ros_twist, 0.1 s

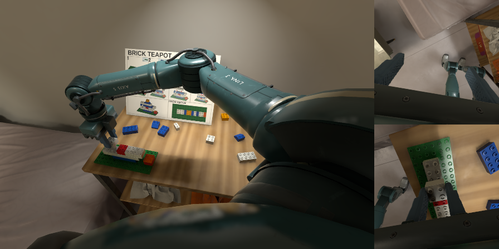R 535 -63 97, 0 0 -100, 63 -78 0, 31. L 452 363 297, 0 0 -100, 0 -100 0, 110. Base. Head -39 46. Camera 91 -51 545, 54 -44 -72, -63 -78 0

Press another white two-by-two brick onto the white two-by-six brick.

right_twist: {linear: {x: -0.005, y: -0.001, z: -0.007}, angular: {x: 0.02, y: 0.02, z: -0.03}}
right_gripper: {position: 0.000}
left_twist: {linear: {x: 0.000, y: 0.000, z: 0.000}, angular: {x: 0.00, y: 0.00, z: 0.00}}
left_gripper: {position: 0.110}
cmd_vel: {linear: {x: 0.000, y: 0.000}, angular: {z: 0.00}}
head: {pan: 0.00, tilt: 0.00}
